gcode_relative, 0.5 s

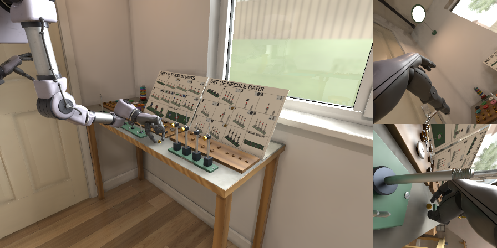R 336 -457 22, -40 -61 -68, 70 -68 20, 11, tips 15 29 124, 22 65 125, 5 44 74, -11 40 66, -27 38 60. L 288 257 298, 92 -15 -37, -34 20 -92, 96, tips 15 12 123, 26 -105 124, 5 -106 125, -16 -106 122, -40 -102 103. Base. Camera -422 -943 434, 85 39 -35, 42 -91 1

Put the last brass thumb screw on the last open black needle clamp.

T1 G91 G1 X0.6 Y-0.4 Z-5.7 A0.0 B0.0 C0.0 S10.8
